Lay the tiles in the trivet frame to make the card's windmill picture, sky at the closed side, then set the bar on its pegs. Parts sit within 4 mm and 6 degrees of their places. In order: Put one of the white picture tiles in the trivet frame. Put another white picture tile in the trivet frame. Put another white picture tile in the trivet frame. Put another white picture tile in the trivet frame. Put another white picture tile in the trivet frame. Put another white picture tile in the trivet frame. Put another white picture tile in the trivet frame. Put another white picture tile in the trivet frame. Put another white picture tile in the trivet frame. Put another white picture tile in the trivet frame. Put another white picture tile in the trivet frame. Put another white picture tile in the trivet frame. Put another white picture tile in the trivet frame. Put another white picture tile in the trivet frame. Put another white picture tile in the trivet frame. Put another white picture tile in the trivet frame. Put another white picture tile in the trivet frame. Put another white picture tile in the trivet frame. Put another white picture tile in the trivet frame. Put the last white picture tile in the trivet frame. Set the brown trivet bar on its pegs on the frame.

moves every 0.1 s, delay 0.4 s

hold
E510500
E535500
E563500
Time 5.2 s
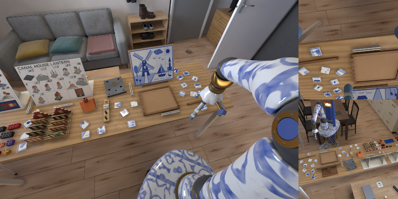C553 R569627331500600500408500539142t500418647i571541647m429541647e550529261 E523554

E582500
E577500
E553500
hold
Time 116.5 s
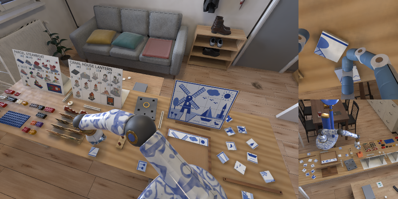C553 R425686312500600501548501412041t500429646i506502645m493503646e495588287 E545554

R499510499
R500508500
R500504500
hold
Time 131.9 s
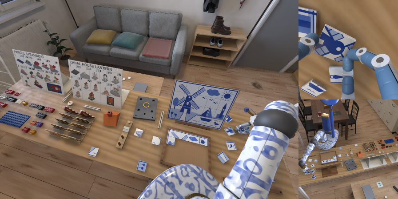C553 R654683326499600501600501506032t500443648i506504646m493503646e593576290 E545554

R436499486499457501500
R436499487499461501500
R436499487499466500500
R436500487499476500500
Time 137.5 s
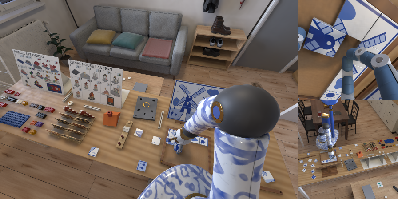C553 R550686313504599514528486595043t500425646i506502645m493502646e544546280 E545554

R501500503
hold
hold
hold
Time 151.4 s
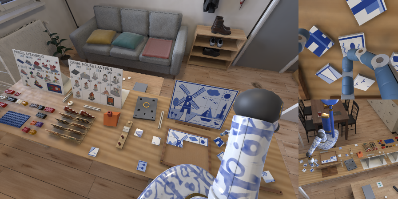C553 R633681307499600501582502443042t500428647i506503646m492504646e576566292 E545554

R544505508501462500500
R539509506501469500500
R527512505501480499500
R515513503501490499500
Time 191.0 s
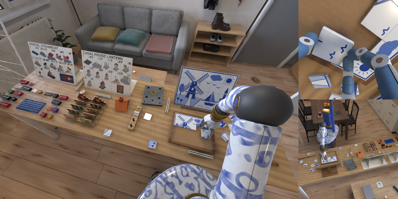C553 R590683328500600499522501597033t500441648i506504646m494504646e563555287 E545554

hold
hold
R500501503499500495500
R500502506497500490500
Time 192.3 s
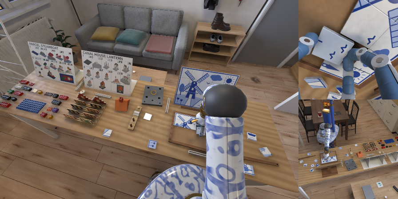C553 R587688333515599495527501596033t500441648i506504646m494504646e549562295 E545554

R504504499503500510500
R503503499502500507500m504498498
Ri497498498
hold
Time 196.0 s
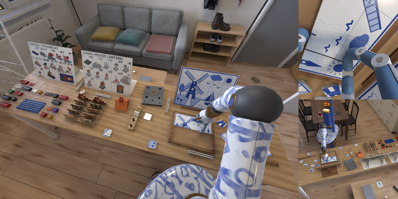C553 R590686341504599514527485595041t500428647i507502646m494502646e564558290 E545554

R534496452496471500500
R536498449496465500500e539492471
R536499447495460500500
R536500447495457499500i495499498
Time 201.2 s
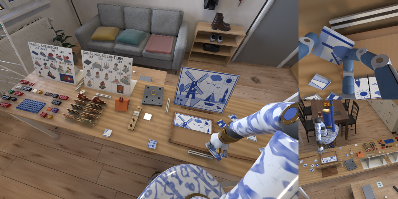C553 R589681301501600499453501588033t500441648i506504646m494504646e573544271 E545554

R449503532501525501500e457512512
R455505528501519501500
R470509520501512500500
R485512514500506500500
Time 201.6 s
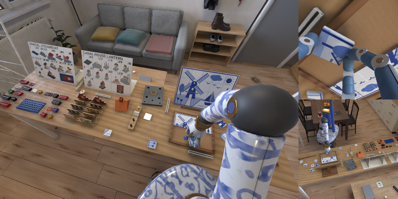C553 R562681318501600499506501600033t500441648i506504646m494504646e547547281 E545554

R495508507
R499503502
hold
hold
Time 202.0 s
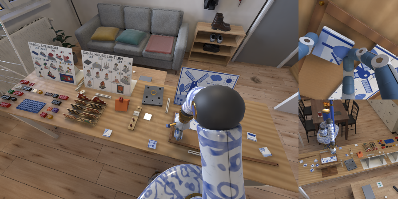C553 R549684327501600499526501597033t500441648i506504646m494504646e537552285 E545554

hold
R501501502
R502502504500499500500
R503504506
R502504506
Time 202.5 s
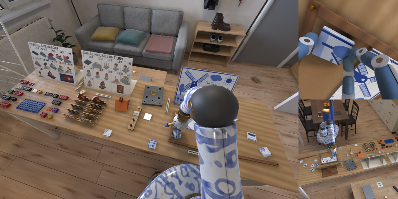C553 R548686328500600499526501596033t500441648i506504646m494504646e536554287 E545554

R501505504
R500504503
R498503502
R497502501
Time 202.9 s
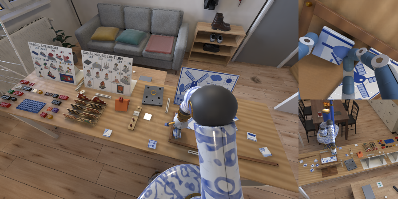C553 R549687330500600499526501597033t500441648i506504646m494504646e536556289 E545554

R498502500
R499502500
R500502500
hold
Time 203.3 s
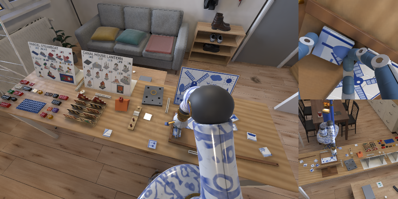C553 R548689331500600499526501597033t500441648i506504646m494504646e536557290 E545554

hold
Rt500494499
hold
R500501499t500494499
Rt500494499
hold
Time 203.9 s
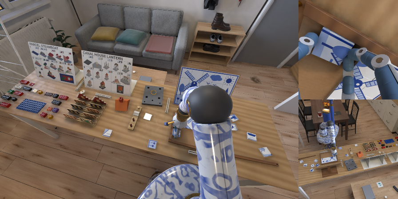C553 R548689331500600499526501597033t500441648i506504646m494504646e536558290 E545554

hold
Rt500498500
Rt500498500
Rt500498500
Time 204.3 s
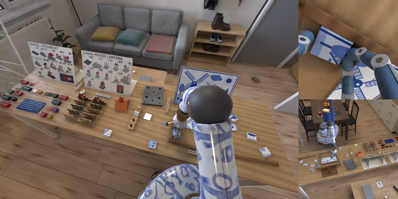C553 R548689331500600499526501597037t500434647i506503646m494503646e536558290 E545554

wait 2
R501497499505500499500
R501493499510500498500
R502491501511500498500
R503493505509500498500
R503496509505500499500
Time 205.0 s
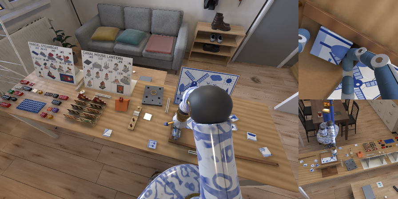C553 R548689331501600500526500597040t500429647i506503646m494502646e536557289 E545554

R503498513
R503500514
R503500512
R502500508
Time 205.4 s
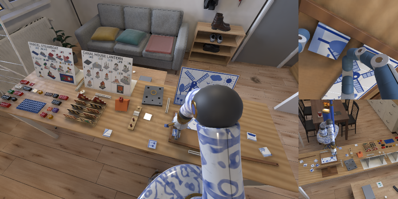C553 R549687332503599513525487596040t500429647i506502646m494502646e537553286 E545554

R502500506t500499500
R501500504
hold
hold
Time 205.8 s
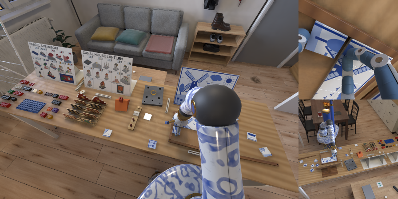C553 R550686338504599514525485596040t500429647i506502646m494502646e538554288 E545554

hold
R499499496t500501500
R499497494
R504491496
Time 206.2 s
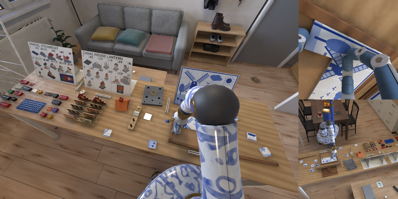C553 R550686339504599514525485596041t500428647i506502646m494502646e538555289 E545554

R513485500500501500500
R531487503499505500500
R548492506498510501500
R560497508497515501500
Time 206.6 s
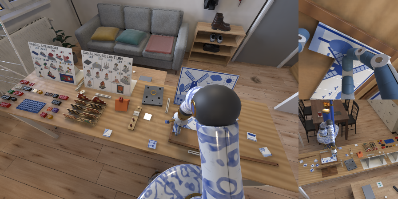C553 R550685338504599515525485596041t500429647i506502646m494502646e538554288 E545554

R564498508497519501500
R564499508496521502500
R565500508496522502500
R565500508497522502500e525523516
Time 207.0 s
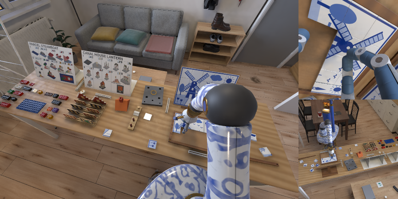C553 R566681340504599512535487593040t500429647i506502646m494502646e544552287 E545554

R564500508497522502500
R564501509498521502500
R563503508498519502500
R556505506499515502500
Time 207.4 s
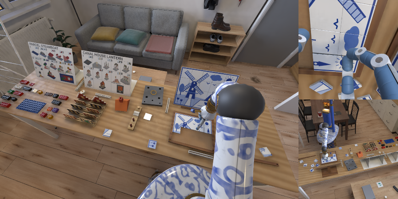C553 R593681343504600505562494578040t500429647i506502646m494502646e555559292 E545554

R547507505499512501500
R532510504500507501500
R517513503501503500500
R507509501
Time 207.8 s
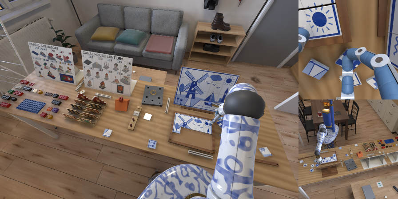C553 R620681346500600500583500556040t500429647i506502646m494502646e569571298 E545554

hold
R500500500500500500500
hold
hold
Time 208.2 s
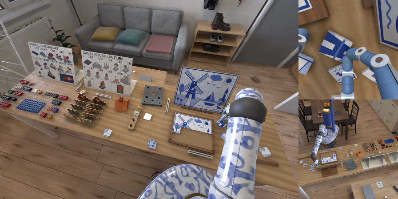C553 R632686347499600500588501548040t500429647i506502646m494502646e580582300 E545554

R504502498
R509505496
R510508496
R507508497
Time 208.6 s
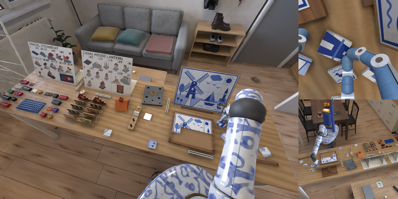C553 R632686347499600500588501548040t500429647i506502646m494502646e580583300 E545554

R503509499
R501509500
R500508500
R500505500
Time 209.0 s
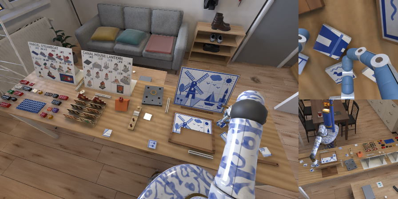C553 R635689346499600500588501548040t500429647i506502646m494502646e582585300 E545554

hold
Rm505499498
hold
hold
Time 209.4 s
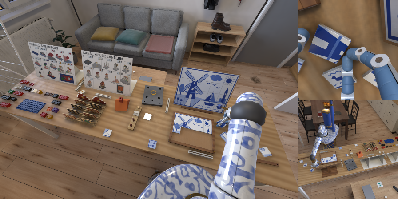C553 R636692346499600500588501548040t500429647i506502646m494502646e584588300 E545554

Rt500507501
hold
Rt500507501
Rt500507501m504499498
Rt500507501
Rt500507501
Rt500507501
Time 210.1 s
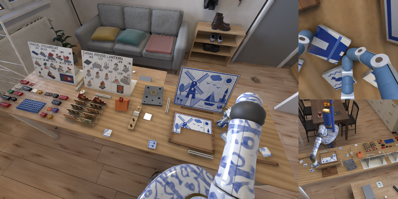C553 R636692346499600500588501548036t500435648i506502646m494502646e584588300 E545554

Rt500507500
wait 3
R500489500500499500500m504498498
R497478499500498500500
R481473494500494500500m504498498
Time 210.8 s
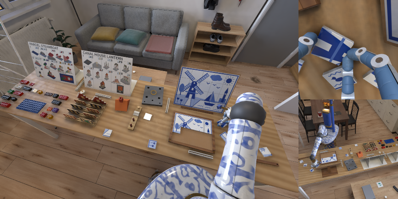C553 R636692346499600500588501548033t500441648i506503646m494503646e584588300 E545554

R462475488500489500500
R447483484499485500500e464459492
R439492482499482500500e462463491
R436497481499480501500e465467488
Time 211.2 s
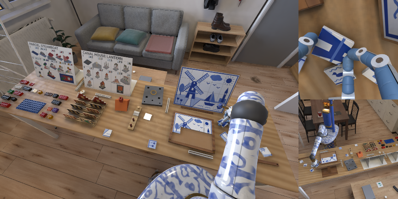C553 R635688345499600500587501549033t500441648i506504646m494503646e583584299 E545554

R435498480499479501500
R435499480499479501500
R434500480499479500500
R435501480499480500500
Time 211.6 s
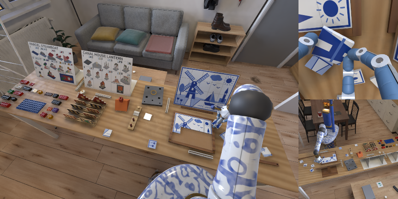C553 R612681339500600500572500569033t500441648i506504646m494504646e566564294 E545554

R437501481499481501500
R443501483499484501500
R452503486499488501500
R471510493499493500500
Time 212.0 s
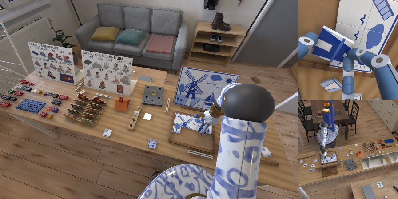C553 R584681330500600500548500588033t500441648i506504646m494504646e553554288 E545554

R488515500500497500500
R498511503500499501500
hold
hold
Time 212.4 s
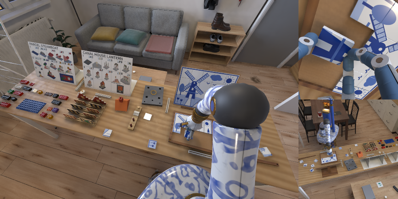C553 R563681324500600499529501596033t500441648i506504646m494504646e546550285 E545554

hold
R501501503501500500500
R501502506502500499500
R501503506502500499500
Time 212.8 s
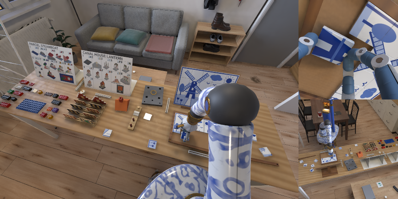C553 R560686324500600499526501596033t500441648i506504646m494504646e545553287 E545554

R502504506502500499500
R501505504
R500505503
R498503502
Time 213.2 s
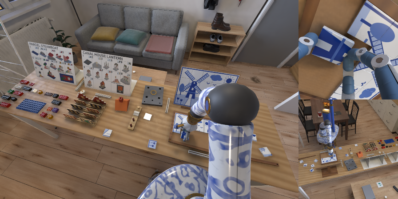C553 R560686326500600500526500596033t500441648i506504646m494504646e545553287 E545554

R497502501
R498502500
R499502500
R500502500t500504501
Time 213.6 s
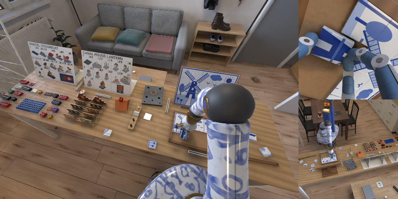C553 R561688328501600502526498596033t500441648i506504646m494504646e545555289 E545554

hold
hold
Rt500494499
hold
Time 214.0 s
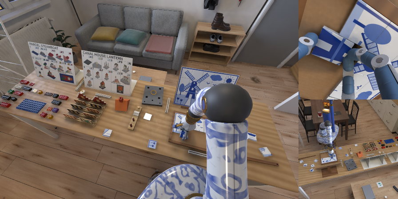C553 R560689328501600501526498596033t500441648i506504646m494504646e545555290 E545554

Rt500494499
Rt500494499
Rt500494499
Rt500494499
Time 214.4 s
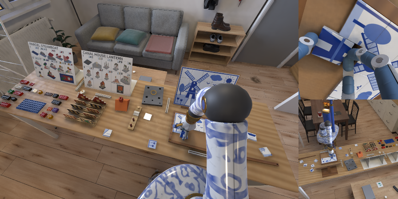C553 R560689328501600501526499596033t500440648i506504646m494504646e545556290 E545554

Rt500495499
Rt500496499
hold
Rt500499501
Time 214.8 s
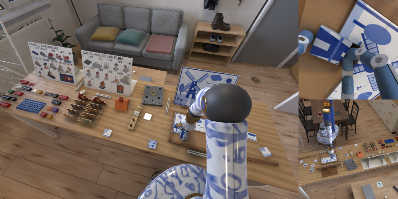C553 R560689328501600501526498596038t500433647i506502646m494502646e545556290 E545554

Rt500501501
Rt500500501
R500500500501500500500
R501497500504500500500
R502494500506500499500t500498500
R502493502508500498500t500498500
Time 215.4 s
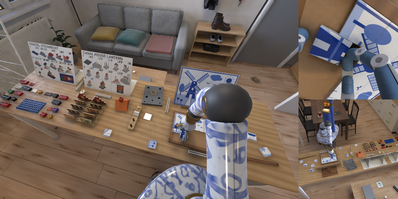C553 R560689328501600502526498596041t500428647i506502646m494502646e545556290 E545554

R502493505508500498500t500497500
R503495509506500498500t500500499
R504498512t500502500
R503500513
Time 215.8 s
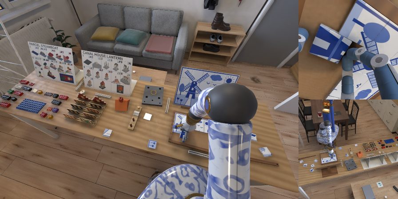C553 R560688328502600506527493596042t500427647i506502646m494502646e546554288 E545554

R503500512t500503501
R502499509t500502500
R501499506
R501500503
